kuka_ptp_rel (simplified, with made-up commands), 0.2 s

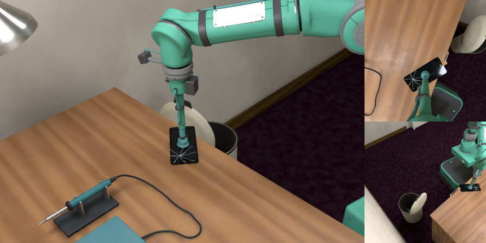R joints -49 27 17 57 -28 95 161, 476 484 742, 0 0 -100, 64 -77 0, 0. Torso joints 235. Camera -302 890 1435, 72 -38 -58, -50 -86 -6

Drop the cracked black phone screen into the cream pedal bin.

PTP_REL {A1 0.22, A2 -0.58, A3 -1.15, A4 -0.56, A5 -0.68, A6 1.94, A7 -1.07}
